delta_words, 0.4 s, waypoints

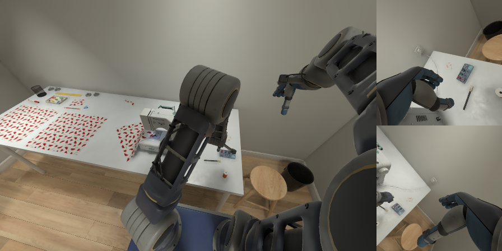R 308 285 381, 0 100 0, 20 0 98, 81, tips 13 -10 103, 18 89 104, 3 90 105, -11 90 102. L 178 646 460, 0 100 0, -45 0 -90, 43, tips 12 -12 105, 18 -67 106, 3 -67 105, -10 -68 102. Camera 881, 0 72 69, 100 0 0

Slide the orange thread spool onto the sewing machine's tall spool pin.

R right 0 L right 43 down 76 near 53 tipaway 0t500500500i500500500m500500499r500500500
